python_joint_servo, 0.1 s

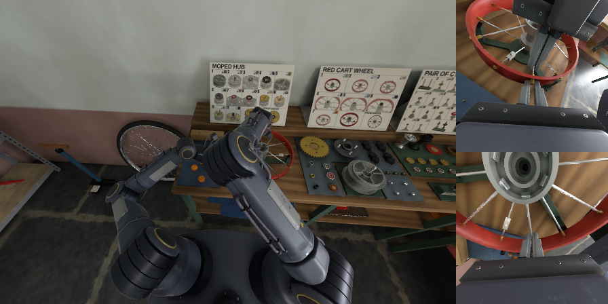R joints -57 73 -73 86 63 81 39, 481 -13 81, -15 26 -95, -87 -50 0, 2. L joints 54 99 94 114 -91 66 1, 457 31 68, 18 -75 -63, -86 -43 27, 8. Torso joints 479. Base. Head 5 52. Camera 48 8 678, 61 5 -79, 9 -100 0
right.servo_j([-0.993, 1.266, -1.282, 1.501, 1.096, 1.420, 0.681])
right.gripper.move(0.002)
left.servo_j([0.936, 1.724, 1.640, 1.991, -1.585, 1.152, 0.009])
left.gripper.move(0.008)
torso.move(0.479)
base.move(0.000, 0.000, 0.000)
head.move(0.087, 0.906)

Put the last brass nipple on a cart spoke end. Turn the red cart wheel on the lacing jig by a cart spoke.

right.servo_j([-0.992, 1.267, -1.277, 1.503, 1.101, 1.420, 0.678])
right.gripper.move(0.000)
left.servo_j([0.933, 1.717, 1.628, 2.052, -1.703, 1.147, 0.058])
left.gripper.move(0.023)
torso.move(0.481)
